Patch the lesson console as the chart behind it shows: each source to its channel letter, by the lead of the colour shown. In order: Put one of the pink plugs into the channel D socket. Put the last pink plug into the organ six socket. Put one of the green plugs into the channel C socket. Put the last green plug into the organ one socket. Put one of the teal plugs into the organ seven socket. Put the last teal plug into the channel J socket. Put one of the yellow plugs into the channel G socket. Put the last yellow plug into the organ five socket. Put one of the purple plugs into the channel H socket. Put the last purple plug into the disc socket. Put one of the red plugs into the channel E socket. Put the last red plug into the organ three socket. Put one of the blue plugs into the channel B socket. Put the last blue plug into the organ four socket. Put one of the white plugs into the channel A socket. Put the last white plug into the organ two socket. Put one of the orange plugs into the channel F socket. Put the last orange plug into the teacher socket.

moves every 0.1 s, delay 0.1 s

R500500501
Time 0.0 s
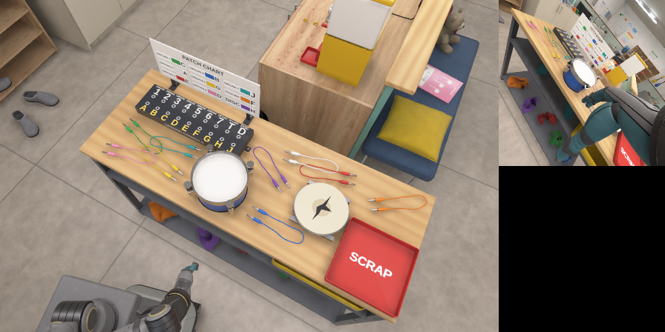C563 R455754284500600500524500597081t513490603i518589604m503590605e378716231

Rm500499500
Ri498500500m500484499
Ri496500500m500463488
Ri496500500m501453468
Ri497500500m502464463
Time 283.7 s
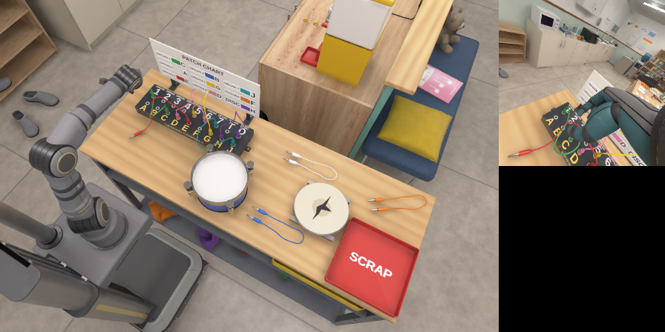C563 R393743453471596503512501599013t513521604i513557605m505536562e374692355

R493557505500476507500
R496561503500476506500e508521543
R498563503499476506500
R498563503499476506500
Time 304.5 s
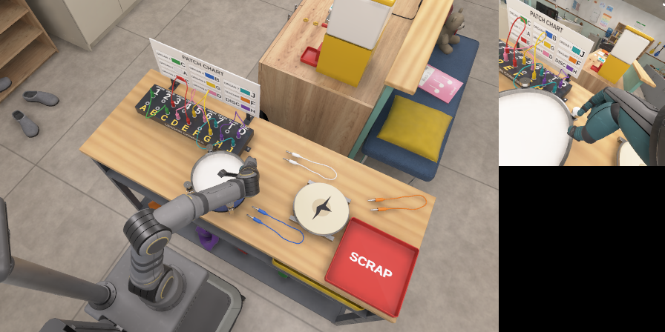C563 R493766380470594516546500589013t513521604i513557605m505537562e439693306

hold
hold
hold
R508507493501500502500
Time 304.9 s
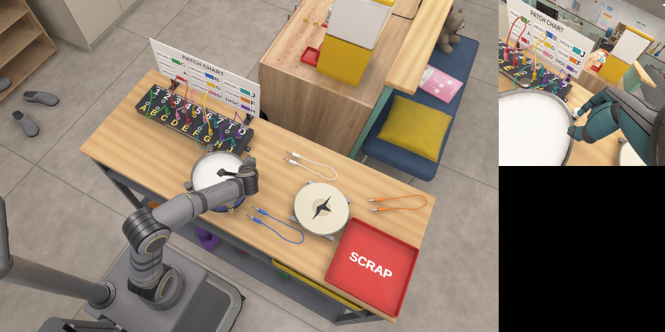C563 R493766381470594515546500589013t513521604i513557605m505537562e439693306

R515514486503501505500
R526524477505501508500
R532530471506501511500
R537535466507502512500
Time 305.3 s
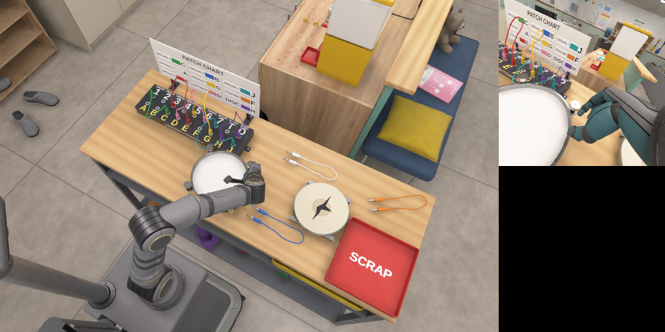C563 R497771376465592519547500588013t513521604i513557605m505537562e442694307

R540537463507502513500
R541539462508502513500
R541540461508502514500
R539541462508502514500
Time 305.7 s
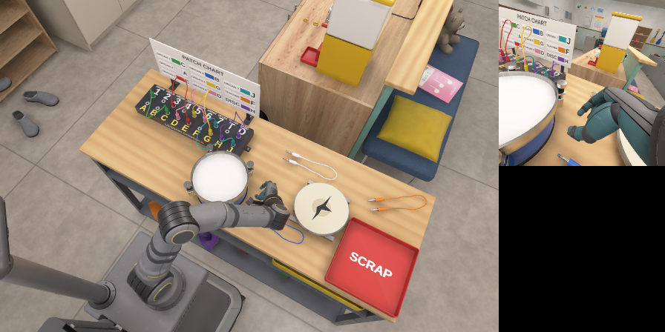C563 R510783365452584526548500587013t513521604i513557605m505537562e455701313

R537541464508503513500
R531539469507502511500
R525537476505502508500
R516532484503501505500
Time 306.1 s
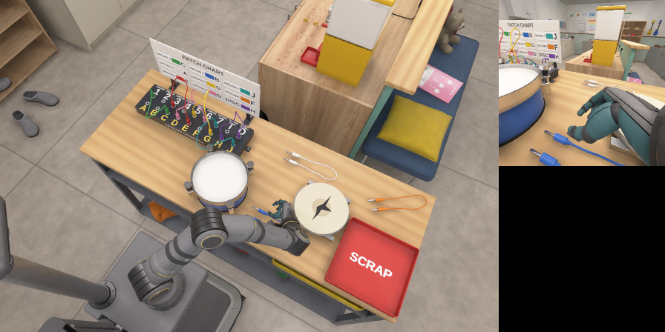C563 R521795354442574534550500586013t513521604i513557605m505537562e473715313

R509527491502501503500
R504517496
R502509498
hold
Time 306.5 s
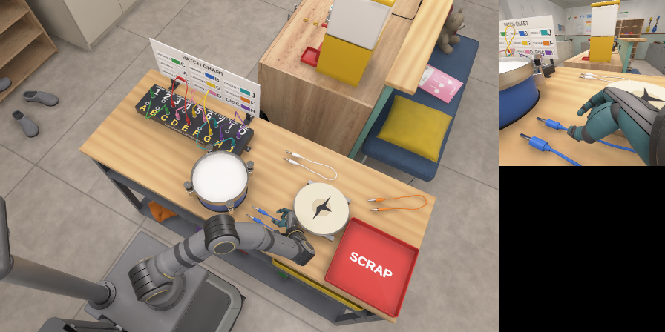C563 R524804351439571536551500586013t513521604i513557605m505537562e480723312

hold
hold
R492503505
R484506510e493495508
R475509515e490493511
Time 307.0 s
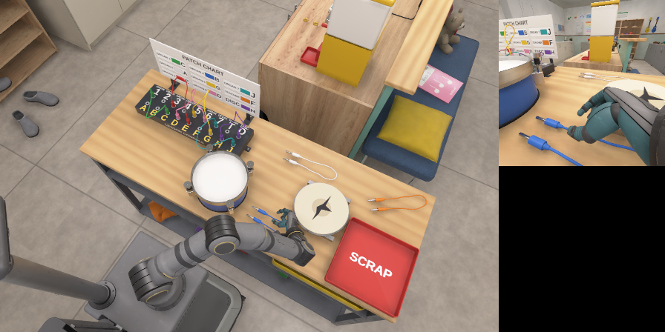C563 R524804351439571536551500586013t513521604i513557605m505537562e480724312

R472511517
R475514515
R482516511
R490516506
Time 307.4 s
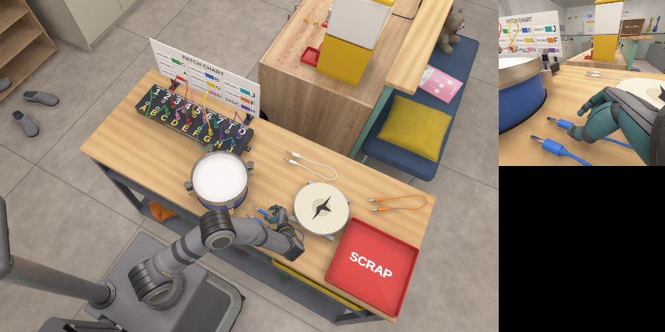C563 R516808356440571536551500586013t513521604i513557605m505537562e477722315

R496515503
R498511501
hold
hold
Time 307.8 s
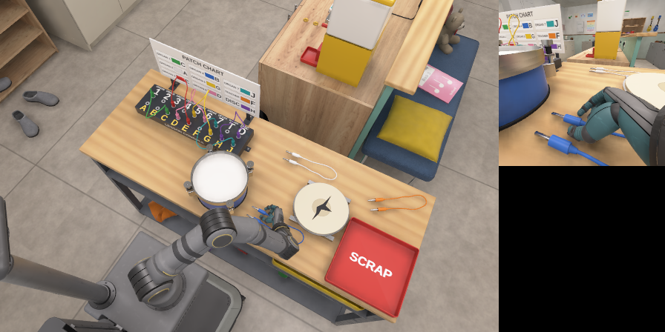C563 R513813357439571536551500586013t513521604i513557605m505537562e478724316

R500501500t499500500
Rt499504500i500496500
hold
Rt499505500i500496500
Rt499504500i500495500
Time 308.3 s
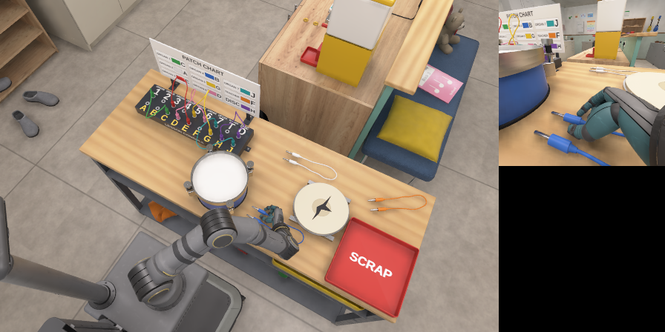C563 R513813357439571536551500586010t514524605i513555605m505537562e478724316

Rt499504500i500495500
Rt499504500i500495500
Rt499505500i500494500
Rt499505500i501493500
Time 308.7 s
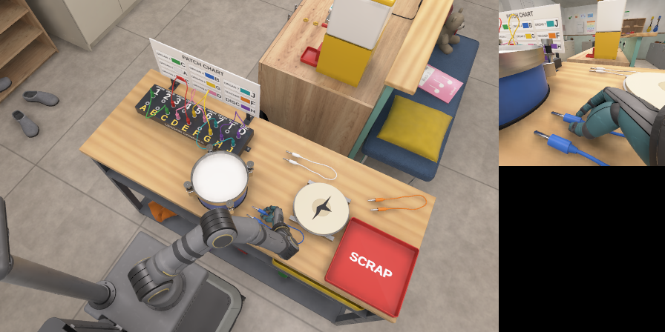C563 R513813357439571537551500586005t514527605i513552606m505537562e478724316

Rt500509497i502489496m500500499
Rt501519492i503480491m500500497
Rt502526487i505473485
Ri505475487m500500497
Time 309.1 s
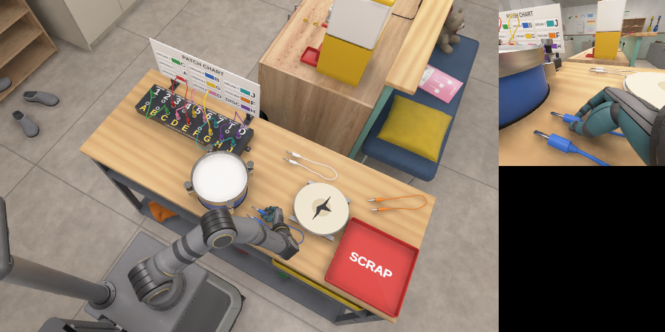C563 R513813357439571536551500586002t514529605i513549606m505537561e478724316

Rt502527488i505474487m500500497
hold
Rm500500497
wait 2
R500494500m500500498
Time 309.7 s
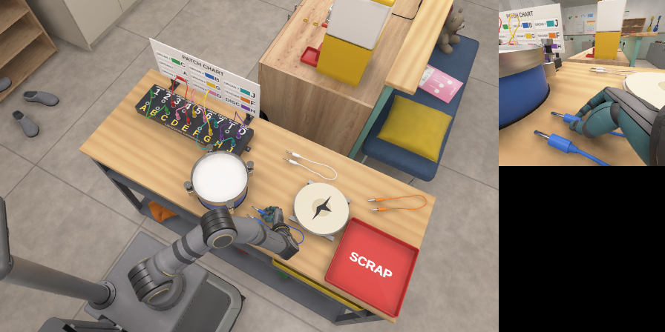C563 R513813357439571536551500586001t514529604i513549606m505537556e478724316

R500486500
R499476500500501501500t501524490i504476489m500500498
R498468500t501516494i503484493m500500498
R497459501501502502500t501512496i502487495
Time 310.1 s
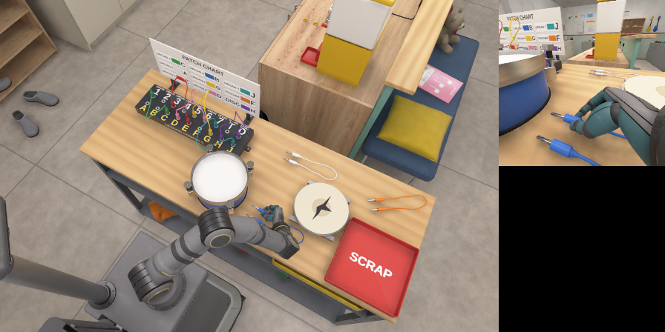C563 R513808357439571537552500586001t513530604i514550606m505537554e476721316

R496451501502502503500m500501499
R494445501503502504500
R492441501503503504500
R491438501503503505500t502516495i502484494
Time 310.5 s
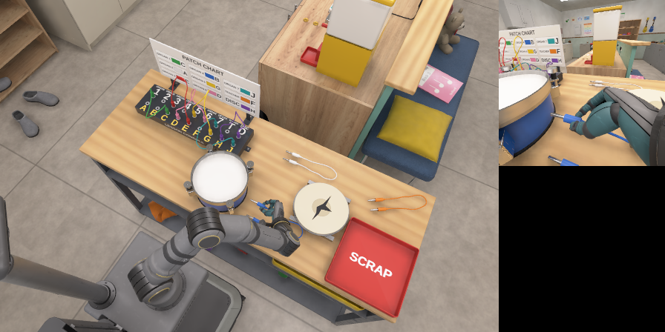C563 R512793358438568540554500584002t513529605i514550606m505538553e471713313

R491436501503504505500t502514496i502486495
R491435501503503505500t502516494i503484494e470473487
R491435502503503505500t502518493i503481492
R490435502504502505500t503521491i504479490
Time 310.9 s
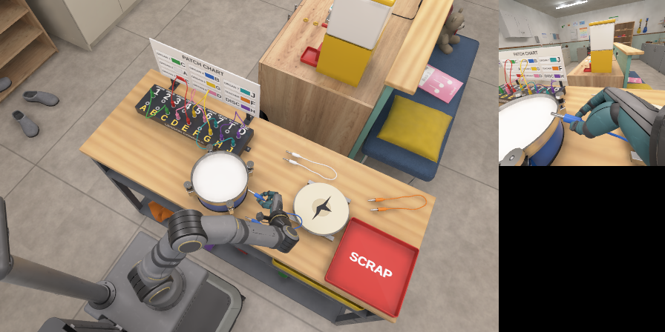C563 R509772358437564544557500582002t513529605i514550606m505538553e461702308

R491435502504502505500t503522490i500476488
R491435502503502505500t507524489i497475487
R492436502503502504500t510526488i503474486
R493436501503501504500
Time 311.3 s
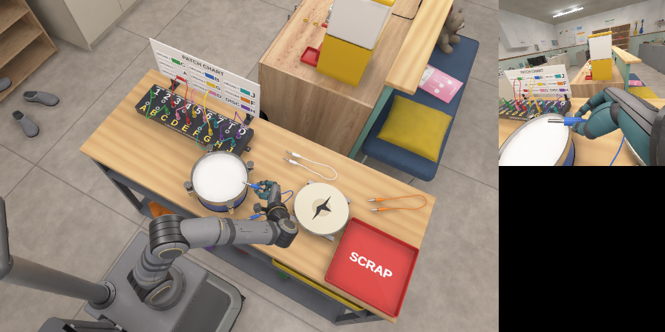C563 R505751359435559548559500580001t509530604i515549606m505538553e452696303

R495437501503501504500i504475487
R496438501503500504500
R497439501503500504500
R498440499503500503500
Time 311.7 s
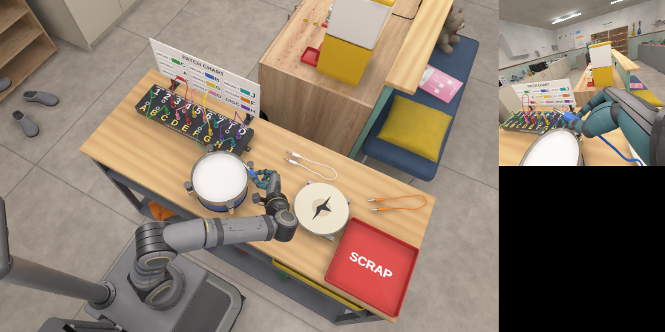C563 R504730359433554551560500580001t517530604i513549605m505538553e446693298

R498440497502501503500t500526487
R497441493502501503500
R495441489502501503500
R492441484503502503500t498525488i505474487
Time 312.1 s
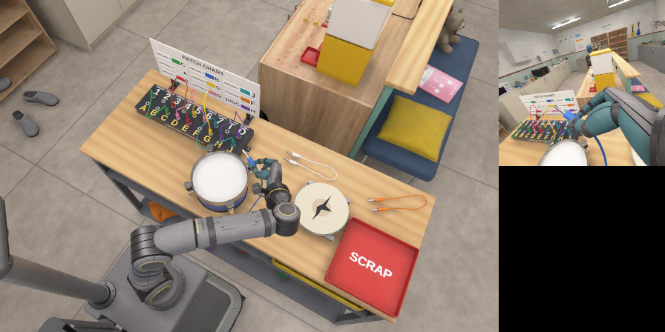C563 R503711358432551552561500579001t519530604i513549605m505538553e444692296

R490441480503503503500
R489442477502505502500
R488443475501506502500
R489447476501506501500
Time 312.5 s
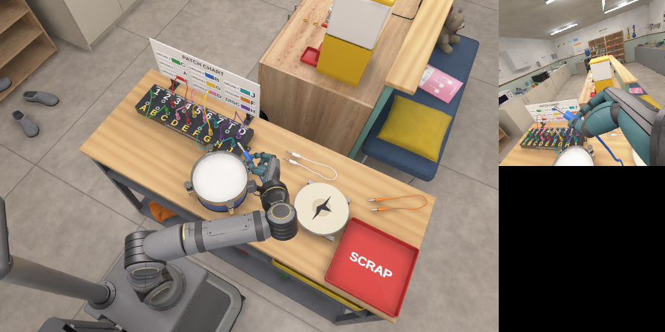C563 R499692352432548556564500577001t518530604i513549606m505538553e441691293

R489452478500506501500t497525488
R491458482500506500500
R492465485500505500500
R495477490500504500500
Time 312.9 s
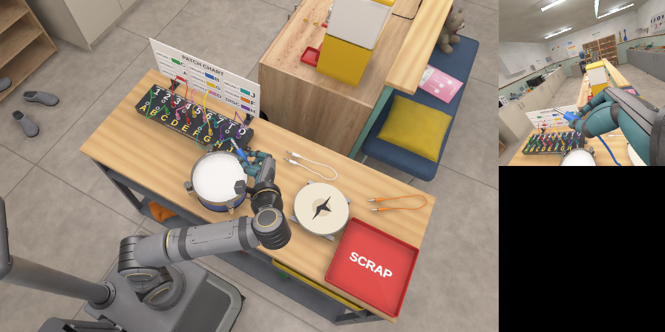C563 R496676345436547561569500572001t516531604i513550606m505538553e439690290

hold
hold
R501499500
hold
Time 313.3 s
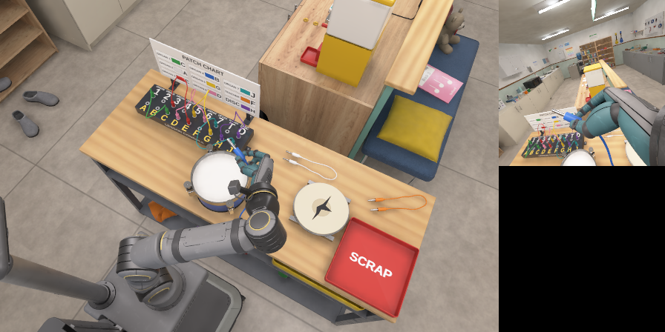C563 R495672343438547562571500570001t515531604i513550606m505538553e438690290

hold
Rt500524489i505472486
hold
hold
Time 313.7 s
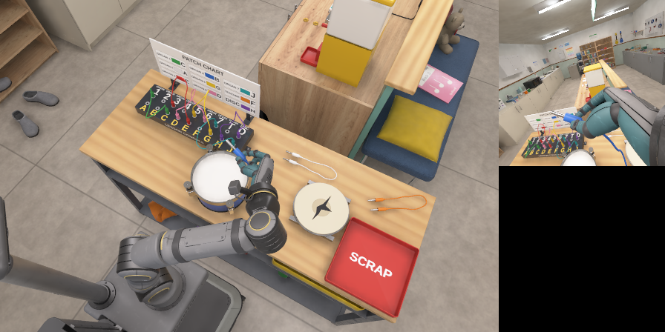C563 R495672343438547562571500570001t513531604i514550606m505538553e438690290

hold
Rt505524489i505472485
hold
Rt508524489
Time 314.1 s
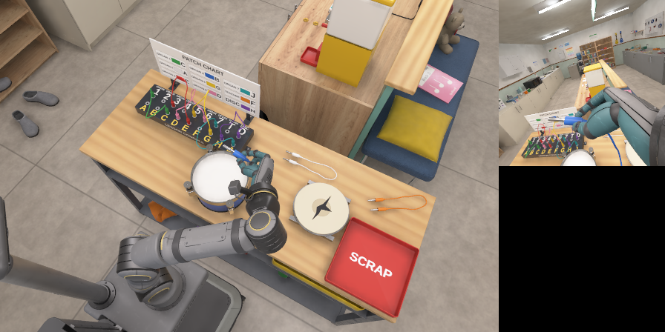C563 R495672343438547562571500570001t509531604i514549606m505538553e438690290

B500501500
B501506500
B502514500
Rt508526488i505474486 B503524500
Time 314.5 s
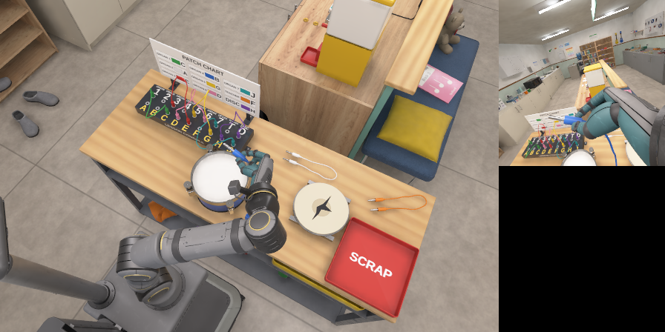C563 R494672343438547563571500570001t510530604i514549606m505538553e438690290

B504533500
B506542500
Rt504519493i503481492 B507550501
Rt502512496i502487495 B508557501
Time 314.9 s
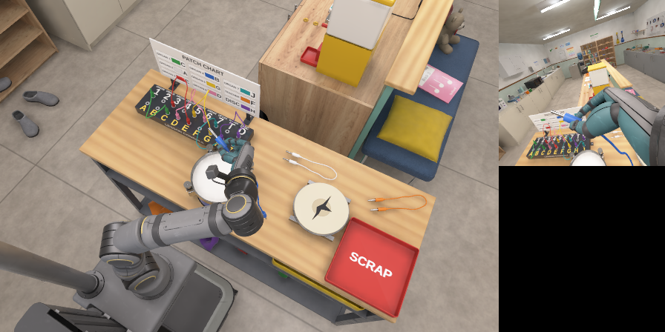C563 R482672352438547562571500570001t515529604i513549605m505538553e427690298

B508562500
B509566500
B509569500
B509570501
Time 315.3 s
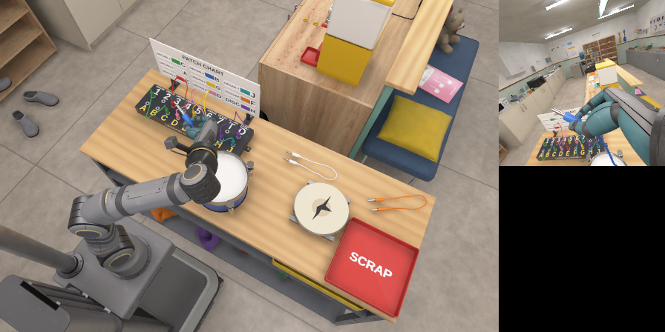C563 R460672369438547562571500571002t515529605i513549606m505538553e407690314

B509570501
B509569500
B509567500
B509563500
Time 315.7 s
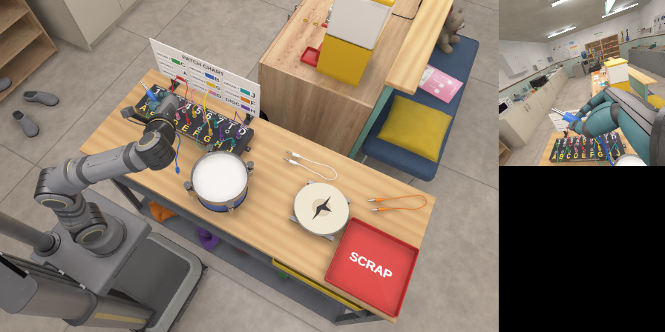C563 R436672387438547562571500571002t515529605i513549606m505538553e383690332

B508557501
B507551500
B505543500
B504535500
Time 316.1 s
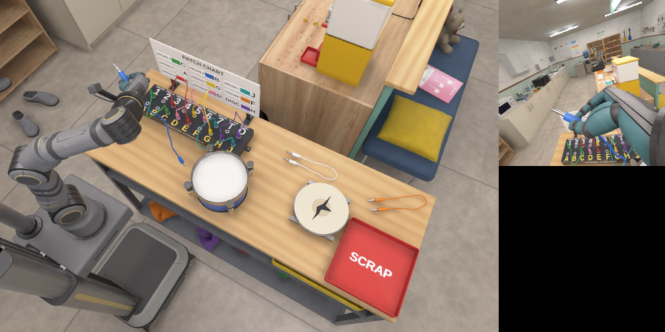C563 R417672402438547562571500571002t515529605i513549606m505538553e363690347

B503526501
Rt500513495 B503516500
B501507500
hold
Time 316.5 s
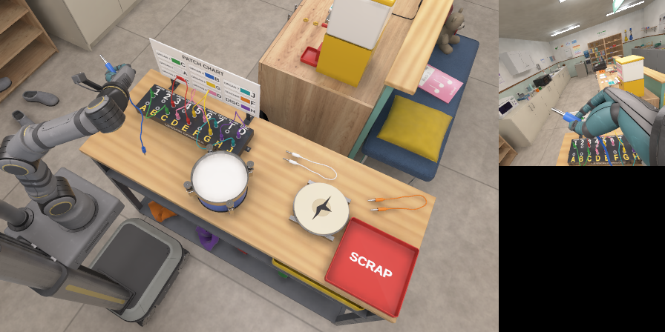C563 R409672408438547562571500571002t515528605i513549606m505538553e354690354

hold
hold
hold
hold
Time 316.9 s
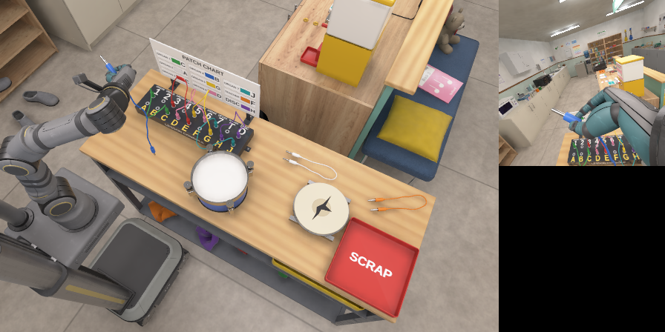C563 R410672407438547562571500571003t515528604i513549606m505538553e353690354

hold
hold
R505508505498499498500
R509516508495498495500
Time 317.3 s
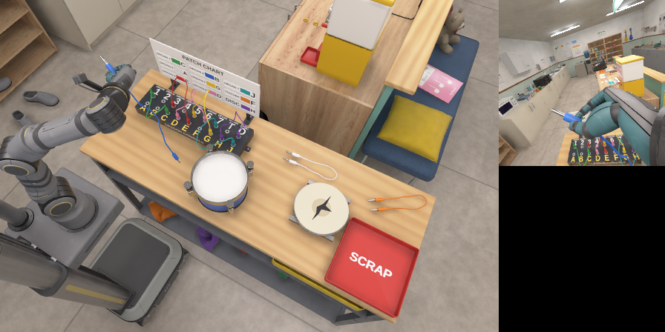C563 R410672407438547562571500571003t515528604i513549606m505538553e353690354

R511525511493496493500
R510531512492495491500
R508537511491494490500
R507543510490493489500
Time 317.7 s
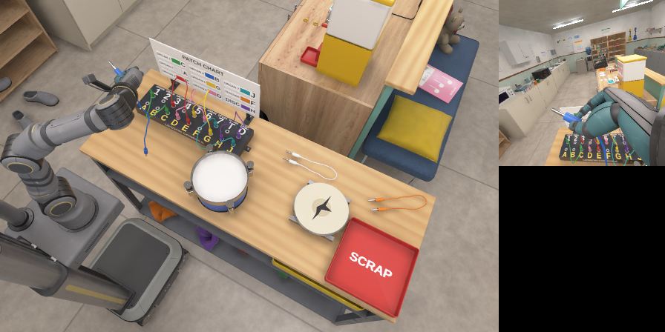C563 R413680410439556556568500574003t515528604i513549606m505538553e355690356

R504547508490492488500t500516495i503484494
R501549506490492488500t500519493i503482492
R498549505490492487500t501521492i504480491
R496549504490492487500t502523491i503477489
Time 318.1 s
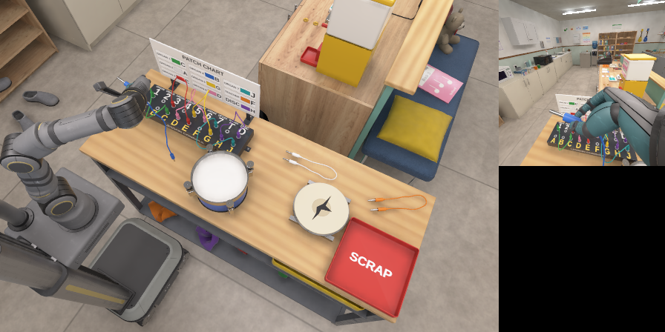C563 R414696412443569544561500579002t513529604i517549606m505538553e354690356

R495548506490492487500t504525489i501475487
R495546510490493486500t506527488i505474487
R494543517490494485500
R492539524490496484500
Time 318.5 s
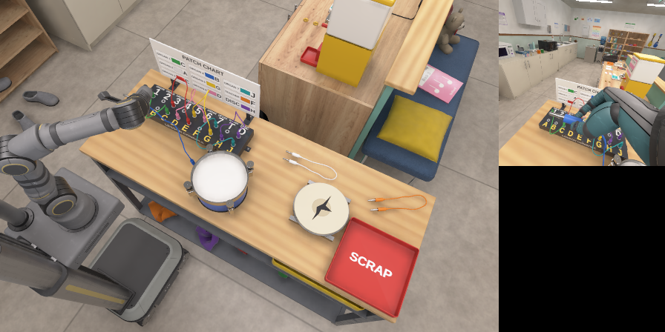C563 R413712414451581531554500584001t512529604i514549605m505538553e350690354

R491534534489499483500
R489529543488501482500
R488526552488503481500
R487523558488504479500
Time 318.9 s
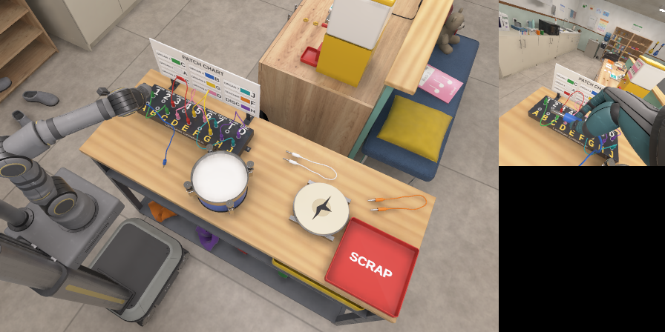C563 R410723425467592520553501585002t514529605i513549605m505538553e347689353

R486523561487505479500
R486523561487505479500
R486527559487505479500
R486532556487505480500
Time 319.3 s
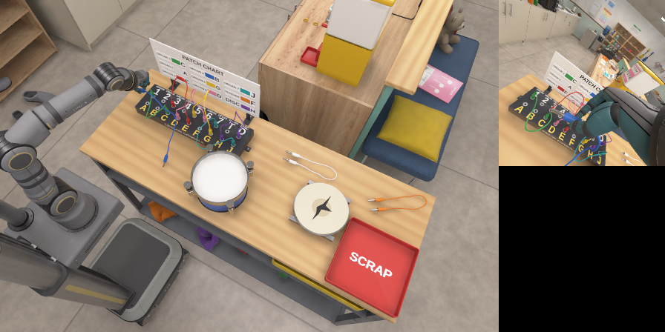C563 R406731443490599506557501582001t514529605i513549606m505538553e347690357

R487537552486504480500
R487542548486504480500
R488547544485504480500
R488549540485504479500
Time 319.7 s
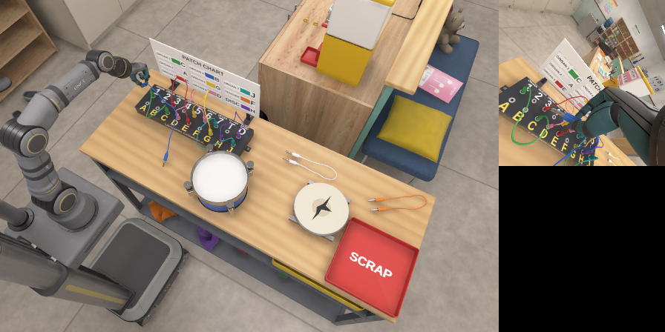C563 R403744459511599490561501579001t515529605i513549606m505538553e350692369

R490549536485504479500
R491548531485503480500
R492545526485503480500
R493543520484503481500t501523490i504477489
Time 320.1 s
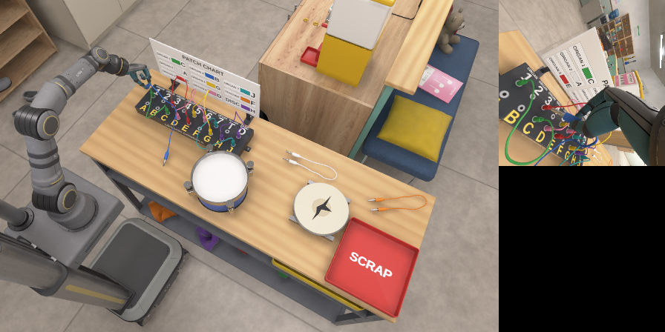C563 R400759470532591472565501576001t515529605i513549606m505538553e351699385

R494540515484503481500t500516494i503484494
R496537511484503482500t500512495i502487495
R497536508485503483500
R497535506487502485500t501513496
